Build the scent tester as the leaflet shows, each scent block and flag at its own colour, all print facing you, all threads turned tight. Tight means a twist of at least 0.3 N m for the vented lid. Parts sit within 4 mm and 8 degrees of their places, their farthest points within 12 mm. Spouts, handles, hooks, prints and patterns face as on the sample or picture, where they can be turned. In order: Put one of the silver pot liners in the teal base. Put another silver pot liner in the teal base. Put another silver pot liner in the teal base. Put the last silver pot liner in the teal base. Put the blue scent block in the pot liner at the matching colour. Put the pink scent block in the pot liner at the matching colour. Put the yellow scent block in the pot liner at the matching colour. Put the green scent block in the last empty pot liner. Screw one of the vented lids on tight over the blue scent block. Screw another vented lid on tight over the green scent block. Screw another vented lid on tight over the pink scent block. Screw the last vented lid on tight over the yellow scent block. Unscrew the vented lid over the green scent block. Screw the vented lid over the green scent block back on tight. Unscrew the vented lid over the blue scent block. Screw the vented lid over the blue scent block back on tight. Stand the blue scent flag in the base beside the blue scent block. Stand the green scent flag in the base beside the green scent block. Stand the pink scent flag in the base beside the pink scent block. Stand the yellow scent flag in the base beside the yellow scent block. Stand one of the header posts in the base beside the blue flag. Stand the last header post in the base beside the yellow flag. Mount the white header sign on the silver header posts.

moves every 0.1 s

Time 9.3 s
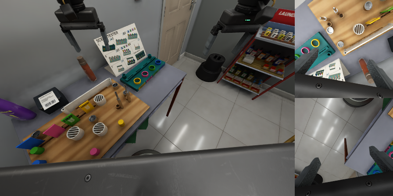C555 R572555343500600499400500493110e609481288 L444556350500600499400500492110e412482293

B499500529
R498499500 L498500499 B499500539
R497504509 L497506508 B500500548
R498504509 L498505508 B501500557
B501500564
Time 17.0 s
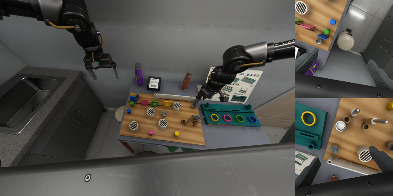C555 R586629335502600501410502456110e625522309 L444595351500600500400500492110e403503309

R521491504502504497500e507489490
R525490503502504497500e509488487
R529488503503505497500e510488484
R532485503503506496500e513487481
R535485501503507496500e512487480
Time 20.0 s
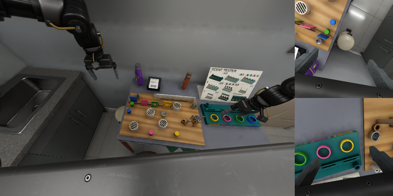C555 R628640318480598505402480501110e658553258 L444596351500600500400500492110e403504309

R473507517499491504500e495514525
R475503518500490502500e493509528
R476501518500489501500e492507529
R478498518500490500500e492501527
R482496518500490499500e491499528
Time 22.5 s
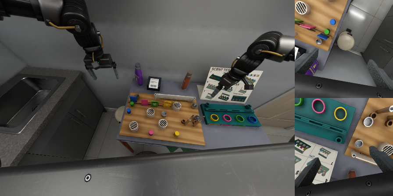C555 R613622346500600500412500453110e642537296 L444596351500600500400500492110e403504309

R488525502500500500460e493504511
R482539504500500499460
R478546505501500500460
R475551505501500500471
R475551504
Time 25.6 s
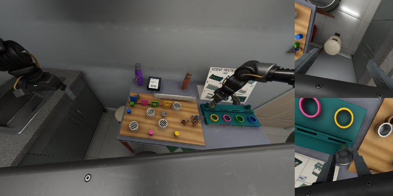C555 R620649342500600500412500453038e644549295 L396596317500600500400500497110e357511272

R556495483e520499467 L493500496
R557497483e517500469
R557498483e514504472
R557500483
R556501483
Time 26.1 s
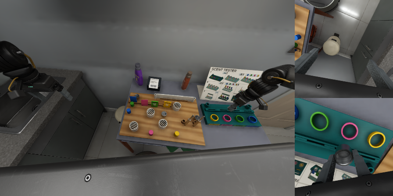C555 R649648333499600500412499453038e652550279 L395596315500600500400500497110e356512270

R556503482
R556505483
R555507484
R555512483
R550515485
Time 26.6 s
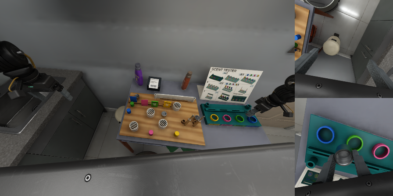C555 R677651324499600500412499453038e653553275 L395596315500600500400500497110e356512270

R540516488
R525514493
R512509496
hold
hold
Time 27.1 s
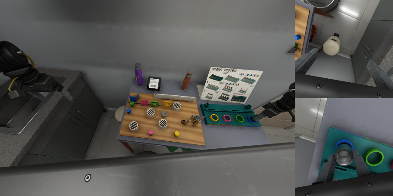C555 R689657320500600500412500453038e651557280 L395596315500600500400500497110e356512270

L500500499
hold
hold
hold
R499500501
hold
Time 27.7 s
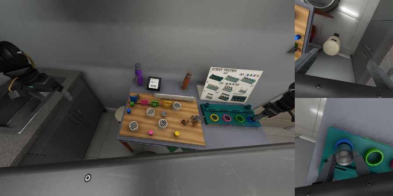C555 R689657320500600500412500453038e651557280 L395596315500600500400500497110e356512270

hold
hold
R500504500
R499509500
R499512500
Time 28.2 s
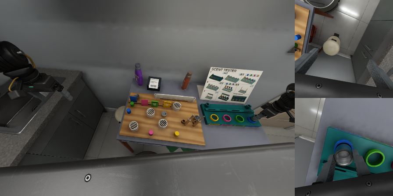C555 R689659321500600500412500453038e651558281 L395596315500600500400500497110e356512270

R500512500
R500513500
R500514500
R500510500
hold
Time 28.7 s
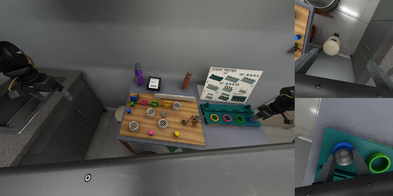C555 R689665321500600500412500453038e649563283 L395596315500600500400500497110e357512270

hold
hold
R500501500500500500513
hold
hold
hold
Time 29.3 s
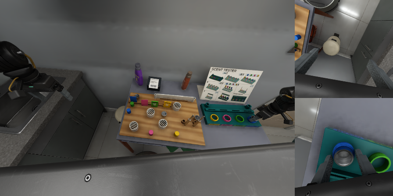C555 R689665321500600500412500453051e649563283 L395596315500600500400500497110e356512270

R500498500
R500488499
R498478500
R490472501
R479472502500499500503
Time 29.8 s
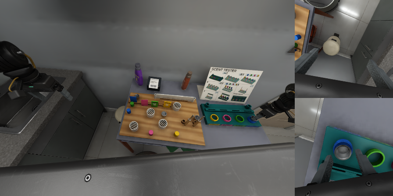C555 R688658321500600500411500453051e651558279 L395596315500600500400500497110e356512270

R465475504500498500500
R453480506500497500500
R446485507500496500500
R444490507499496500500
R443493507499497501500
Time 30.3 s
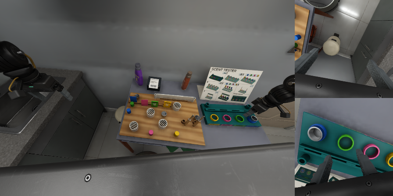C555 R665648324501600500414501449054e655552270 L395596315500600500400500497110e356512271

R443496507500497501500
R443498507500496501500e497497510
R443499507500496501500e495495517
R442499507500496501500
R442500507499496501500
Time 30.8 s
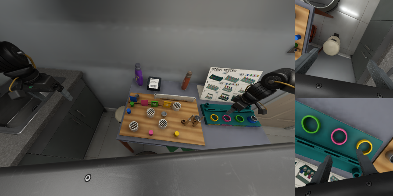C555 R636647327501600501418501443054e653551276 L395596315500600500400500497110e356512271

R443501507499496500500
R442501507500496500500
R442502506500496501500
R443503506500496501500e479501536
R443504505500496501500e474501540
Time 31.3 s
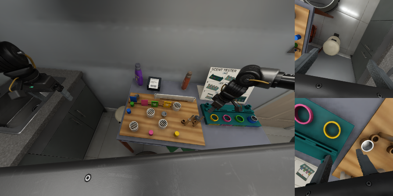C555 R607648331500600500422500438054e645552293 L395596315500600500400500497110e356512271

R443504505500496500500
R443505505500496500500
R442506504500496501500
R444508503500497501500
R445509502500496500500e458508536
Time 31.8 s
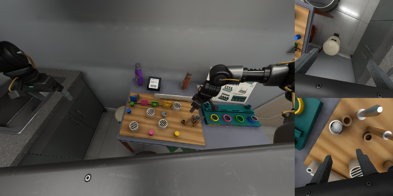C555 R578651333500600500426500433054e628555312 L395596315500600500400500497110e357512270

R444510501500496500500e454507535
R444511500500496500500
R443513499500497501500
R445514499500497501500
R447515499500497500500
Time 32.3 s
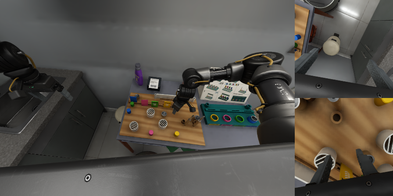C555 R549657333500600500430500428054e603561328 L395596315500600500400500497110e357512270

R449516498500497500500e449513517
R459515498e459512511
R473512499
R487507499500499500500
hold
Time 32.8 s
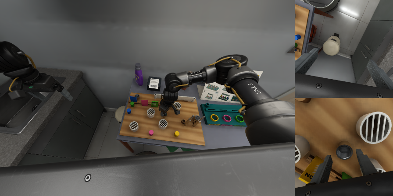C555 R532664332500600500432500426054e585567333 L395596315500600500400500497110e357512270

hold
hold
hold
R500500500
R500501500
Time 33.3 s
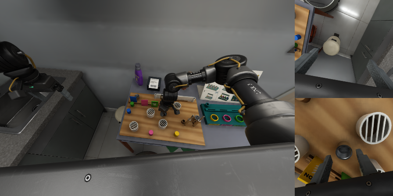C555 R531664332500600500433500426054e585567333 L395596315500600500400500497110e357512270

R501507499
R501513499
R501515499
R500512500
R500507500
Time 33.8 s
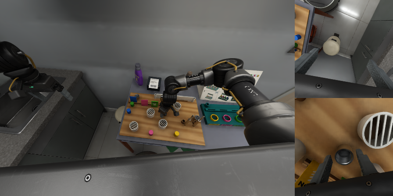C555 R532669332500600500433500426054e584571332 L395596315500600500400500497110e356512270

hold
hold
R500500500501500500460
R500500500501500500460
R500500499500500500460
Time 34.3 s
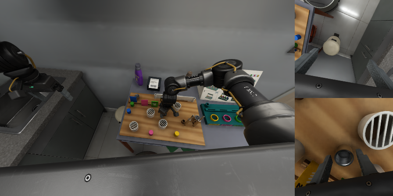C555 R531670332500600501433501426051e584571332 L395596315500600500400500497110e356512270

R500500500500500500460
R500500500500500500461
hold
R500498500
R500488500
R501476500
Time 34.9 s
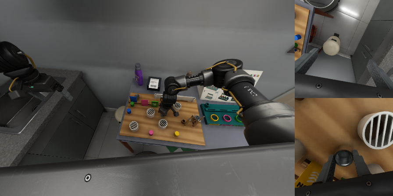C555 R532669332500600500433501426038e585570332 L395596315500600500400500497110e357512270

R506468499
R514468498
R529470498e532475495
R543475498e544476489
R553481497e553481482
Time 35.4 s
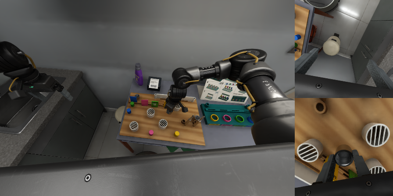C555 R542653331500600501433501426038e597559331 L395596315500600500400500497110e357512270

R557485496e554484477
R558489496e555486472
R557491496
R557494496
R557495496500500500500
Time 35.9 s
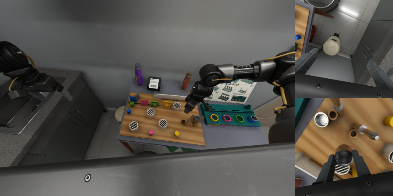C555 R571648329500600500433500426038e624553316 L395596315500600500400500497110e356512270

R559496496
R558497496
R559499496e534494459
R558499496
R559500495
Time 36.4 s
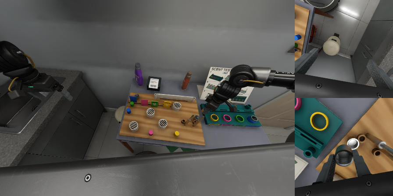C555 R601646327499600500433500426038e644550294 L395596315500600500400500497110e356512270

R557502495
R558504495
R558505495
R559505495
R558506495
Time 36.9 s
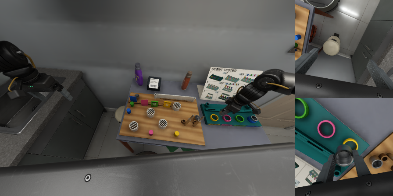C555 R630648325499600500433500426038e653552276 L395595315500600500400500497110e356512270

R558508495
R556510495e504501488
R556512495e502500494
R553513495
R542513496
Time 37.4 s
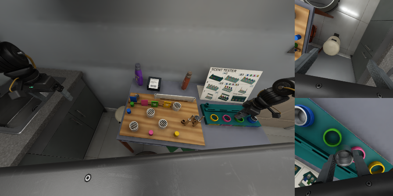C555 R659654322499600500433500426038e655553270 L395596315500600500400500497110e356512271

R528511497
R513506499
hold
hold
hold
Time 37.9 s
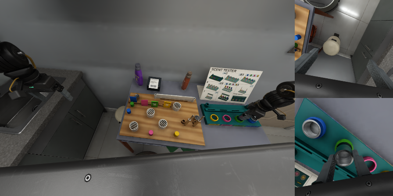C555 R667657321500600500433500426038e655554271 L395596315500600500400500497110e356512270

hold
R500504500
R499509500499500499500
R499512500
R500512501
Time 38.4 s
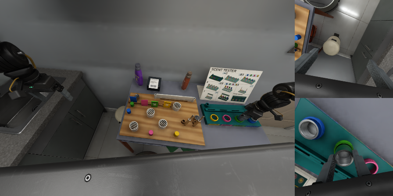C555 R667661322501600499433500426038e654555273 L395596315500600500400500497110e356512270

R500514500
R500514500
R500509499
R500503500
hold
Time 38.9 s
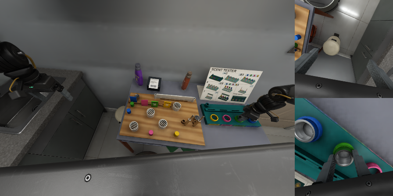C555 R667665322501600500433500426038e653557275 L395596315500600500400500497110e357512271

hold
hold
R499501500500500501513
hold
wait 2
R500500500
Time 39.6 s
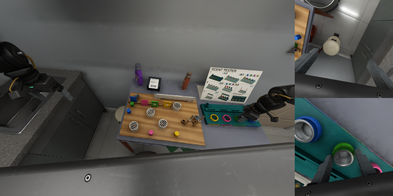C555 R667666322500600500433500426051e653557275 L395596315500600500400500497110e356512270

hold
R500494500
R500484500500499500500
R494475500500495500500
R485470500500489500500
